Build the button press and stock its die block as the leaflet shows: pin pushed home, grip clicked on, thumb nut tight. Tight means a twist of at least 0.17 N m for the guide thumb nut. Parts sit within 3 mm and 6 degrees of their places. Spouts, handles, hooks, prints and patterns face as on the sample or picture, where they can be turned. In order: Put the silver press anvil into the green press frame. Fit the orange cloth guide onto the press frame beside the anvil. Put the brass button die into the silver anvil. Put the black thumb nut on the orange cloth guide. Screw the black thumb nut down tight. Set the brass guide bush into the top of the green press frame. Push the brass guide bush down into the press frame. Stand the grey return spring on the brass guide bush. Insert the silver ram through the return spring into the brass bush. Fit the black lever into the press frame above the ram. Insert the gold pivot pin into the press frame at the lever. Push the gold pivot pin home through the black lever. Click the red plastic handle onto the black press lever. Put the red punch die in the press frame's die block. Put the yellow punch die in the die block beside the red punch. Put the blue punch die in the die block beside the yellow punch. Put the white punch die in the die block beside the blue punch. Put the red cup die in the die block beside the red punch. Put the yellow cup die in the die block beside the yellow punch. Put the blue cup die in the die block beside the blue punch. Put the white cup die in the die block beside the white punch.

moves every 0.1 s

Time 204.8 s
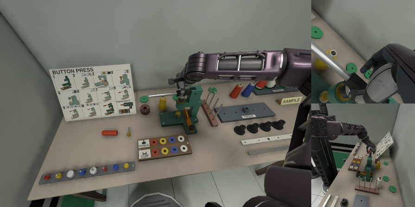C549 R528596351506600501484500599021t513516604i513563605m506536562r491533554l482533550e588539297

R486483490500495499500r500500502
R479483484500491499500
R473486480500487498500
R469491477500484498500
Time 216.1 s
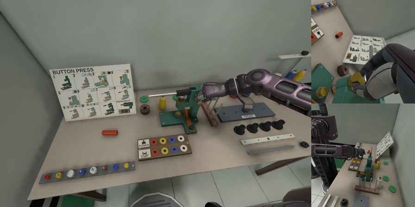C548 R549601339469588535405471488007t514526604i513553605m506538552r492536547l482535542e611557271

Rt500498500i500502500r500499500
Rt500498500i501502500r500499500
hold
Rt500499500
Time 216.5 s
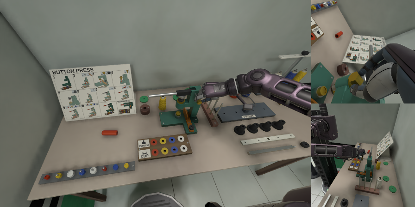C549 R549601340469588535405471488011t514524604i514555605m506538552r492535547l482535542e611557271

R499499498
R499499496t499498500i499501500m500499504r500499503l500500502
R500500494i499502500m500498506l500499503
R500500490m500499507r500499506l501498505
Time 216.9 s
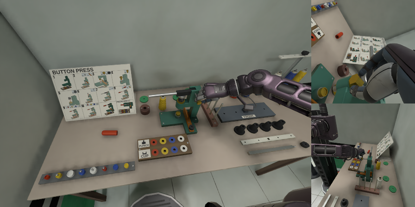C549 R549601338469588535405471488012t514522604i513556605m506537557r492534550l482534545e612557270

R501500488t499499500m500499506l500499503
R501500489t499499500l501498503
R501500493r500500502l500499502
Rm499500501r500500502l500500503
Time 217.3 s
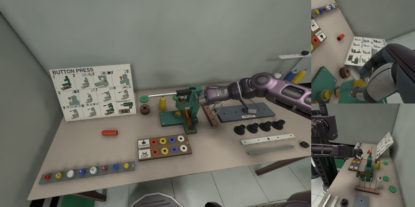C549 R549601335469588535405471488013t513521604i513557605m506536561r492533554l482532548e613557266

R499500499l500500501
Ri500501500l500500501
hold
Rt500503500i499499500
Rt500505500i499497500
hold
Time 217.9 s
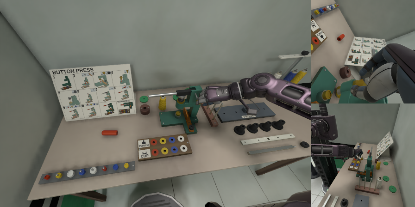C549 R549601334469588535405471488009t513524604i513556605m505536562r492534555l482532550e613557266

Rt500504500i500497500
Rt500504500i500497500
Ri500497500
Rt499504500i500497500
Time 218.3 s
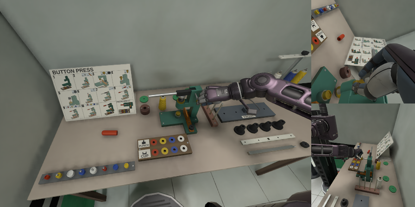C549 R549601334469588535405471488004t513529604i513553605m505536562r492534555l482532550e613557266

Rt499504500i500497500
Rt500504500i501496500
Rt500504500
Rt500504500i499502500
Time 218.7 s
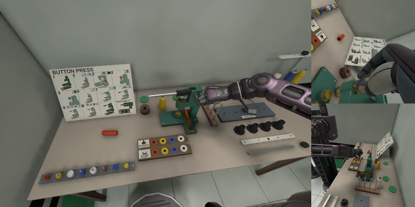C549 R549601334469588535405471488000t513533604i514549605m505536562r492534555l482532550e613557266

Rt500504500i499503500
Rt500502499i500498499
Rt500501500i500499500
Rt500501500i500497500
Ri500498501
